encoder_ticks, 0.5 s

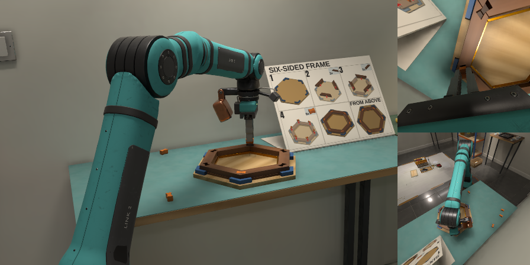R joints 33 25 77 0 78 -106, 762 -460 61, 0 1 -100, -96 30 0, 13. Camera -580 -197 455, 96 -7 -26, -9 -99 -6
2427,2330,2928,2050,2933,840,13

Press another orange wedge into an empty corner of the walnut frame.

2428,2332,2941,2050,2919,839,0
